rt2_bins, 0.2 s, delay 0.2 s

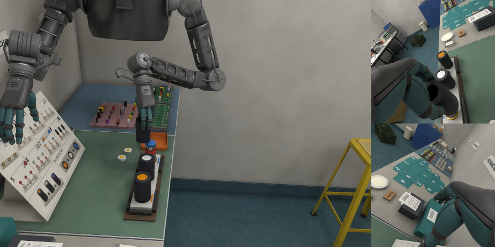R 679 -162 1163, 0 0 -100, 100 0 0, 96, tips 15 -12 123, 21 106 124, 4 106 125, -13 107 122. L 359 105 1024, 0 -1 -100, -92 -40 0, 49, tips 15 -13 124, 24 -77 125, 6 -77 126, -11 -43 56. Base. Camera 1442 264 1626, -88 0 -48, -3 100 5

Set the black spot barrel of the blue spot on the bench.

0 128 128 128 128 128 128 0 128 128 128 128 128 128 128 128 128 128 128 128 132 96 115 129 128 106 165 128 128 128 128 128 128 128 128 128 128 128 128 128 128 128
